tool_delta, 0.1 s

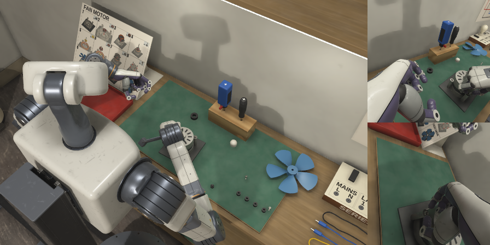R -86 1210 819, 8 100 4, -21 -2 98, 7, tips 18 31 106, 18 63 108, 7 44 73, -10 41 64, -22 39 58. L -194 1102 960, 39 71 -59, -84 0 -55, 22, tips 16 -21 106, 17 -72 108, 7 -43 74, -10 -40 66, -21 -39 60. Base. Camera 2085, -2 80 60, 100 2 0

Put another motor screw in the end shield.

R497498480500500499499t500499500i500500500m500500501r500500501l501500501 L500500500i500499500m500500499r500500500l500500500 B500500500
